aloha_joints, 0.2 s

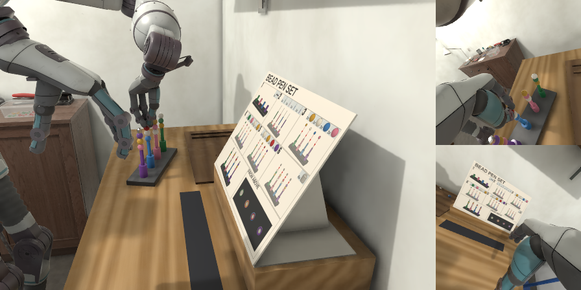R joints 67 85 -75 136 -136 60 -118, 489 -349 288, 0 0 -100, 100 0 0, 119, tips 21 -14 152, 30 130 154, 6 130 155. L joints 88 33 -105 105 98 -103 -144, 485 136 176, 0 0 -100, 79 -62 0, 0, tips 24 -51 152, 35 -72 155, 8 -60 151. Torso joints 565. Base. Camera 720 -845 482, -1 93 -37, 100 1 -1
[1.534, 0.575, -1.833, 1.826, 1.713, -1.795, -2.514, 0.00, 0.024, -0.051, 0.152, 0.035, -0.072, 0.155, 0.008, -0.060, 0.151, 1.164, 1.491, -1.304, 2.372, -2.365, 1.054, -2.053, 1.00, 0.021, -0.014, 0.152, 0.030, 0.130, 0.154, 0.006, 0.130, 0.155, 0.565, 0.000, 0.000, 0.000]

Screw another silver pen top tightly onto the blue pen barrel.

[1.509, 0.606, -1.792, 1.794, 1.785, -1.753, -2.369, 0.00, 0.023, -0.060, 0.149, 0.033, -0.064, 0.153, 0.008, -0.062, 0.152, 1.165, 1.491, -1.304, 2.373, -2.366, 1.056, -2.052, 1.00, 0.021, -0.014, 0.152, 0.030, 0.130, 0.154, 0.006, 0.130, 0.155, 0.565, 0.000, 0.000, 0.000]
